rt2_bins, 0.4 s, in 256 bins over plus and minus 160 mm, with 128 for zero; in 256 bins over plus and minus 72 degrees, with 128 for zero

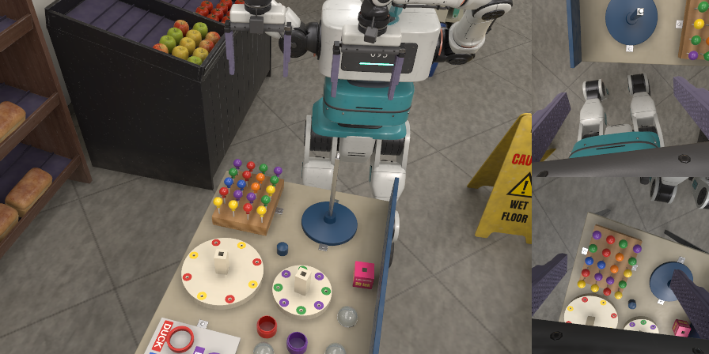R 298 -325 362, 0 0 -100, 0 100 0, 128. L 368 -61 353, 0 0 -100, 0 -100 0, 128. Base. Camera 1410 -207 1027, -73 -7 -68, -9 100 0

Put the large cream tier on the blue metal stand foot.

0 128 128 128 128 128 128 0 128 128 128 128 128 128 0 137 128 128
